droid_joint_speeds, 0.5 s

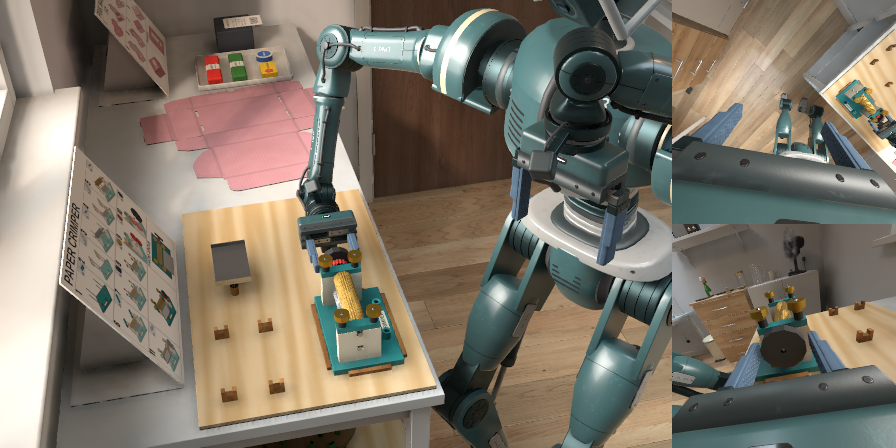R joints 35 80 -100 93 30 62 -164, 316 -306 83, 50 86 -8, 87 -50 0, 65. L joints 138 44 -107 96 -55 104 -129, 405 217 478, 0 0 -100, 0 -100 0, 110. Torso joints 415. Base. Camera 1103 657 1065, -51 -63 -58, -75 66 -4

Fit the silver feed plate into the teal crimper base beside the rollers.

[0.07, 0.39, 0.08, 0.12, -0.38, -0.27, 0.42, 0.22, 0.00, 0.00, 0.00, 0.00, 0.00, 0.00, 0.00, 0.00, 0.000, 0.000, 0.000, 0.000]
